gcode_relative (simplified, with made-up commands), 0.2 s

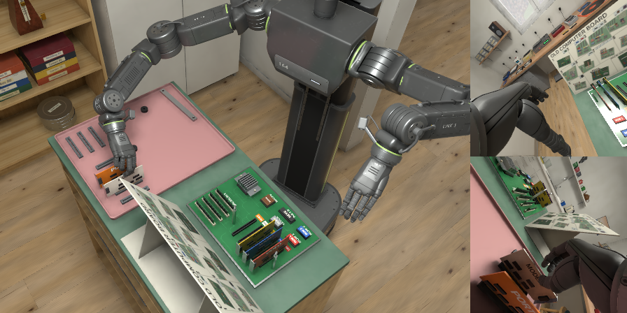R 654 -253 88, 37 9 -92, 20 96 18, 13, tips 13 27 104, 20 52 105, 5 52 105, -9 34 55, -18 33 50. L 500 364 340, 0 0 -100, -100 0 0, 81, tips 13 10 103, 18 -89 104, 3 -90 105, -11 -90 102, -24 -88 86. Base. Camera 1150 473 1202, -52 -35 -78, -61 79 4

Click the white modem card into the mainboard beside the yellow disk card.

T1 G91 G1 X0.3 Y-0.2 Z-8.5 A0.0 B0.0 C0.0 S8.3
T1 M100 (thumb) -0.1 2.1 1.0
T1 M100 (index) 0.0 -3.6 0.0
T1 M100 (middle) 0.0 -4.1 0.0
